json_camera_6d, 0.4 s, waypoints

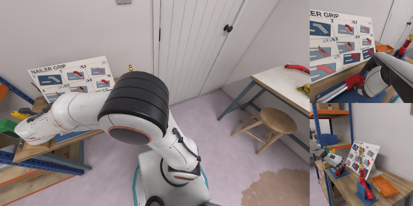R -446 79 645, -39 38 84, 47 -70 54, 19, tips 22 38 177, 21 92 178, 9 64 88, -14 61 79, -31 59 72. Base. Camera 615, 0 -62 -78
{"arm": {"position": [-0.446, 0.079, 0.645], "rotation": [-0.788, -0.608, -0.094, 0.474, -0.697, 0.538], "gripper": 0.019, "thumb": [0.022, 0.038, 0.177], "index": [0.021, 0.092, 0.178], "middle": [0.009, 0.064, 0.088], "ring": [-0.014, 0.061, 0.079], "little": [-0.031, 0.059, 0.072]}, "base": [0.000, 0.000, 0.000]}

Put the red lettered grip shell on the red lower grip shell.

{"arm": {"position": [-0.450, 0.078, 0.650], "rotation": [-0.801, -0.595, -0.067, 0.474, -0.697, 0.538], "gripper": 0.004, "thumb": [0.023, 0.050, 0.174], "index": [0.023, 0.079, 0.175], "middle": [0.009, 0.064, 0.089], "ring": [-0.015, 0.062, 0.079], "little": [-0.030, 0.059, 0.072]}, "base": [0.000, 0.000, 0.000]}
